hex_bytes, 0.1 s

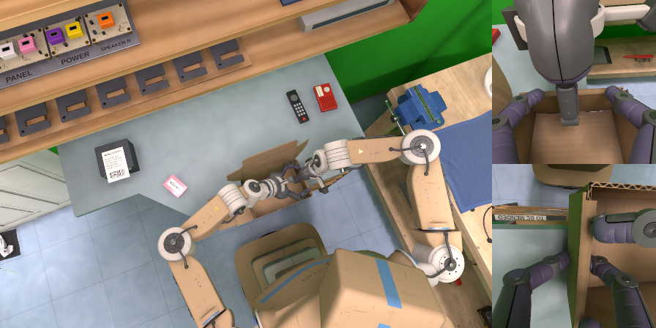R 214 1181 242, -16 99 -6, -92 -17 -36, 4, tips 0 -11 145, 0 9 146. L 205 1129 233, 78 55 31, 36 2 -93, 71, tips 0 44 146, 0 -43 146. Base. Camera 2087, 1 97 25, 100 -1 0

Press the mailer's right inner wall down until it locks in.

7F87F9803800800800FB08007CC80D80084181A86B8007AA8008008008238007B780380085080D800800800
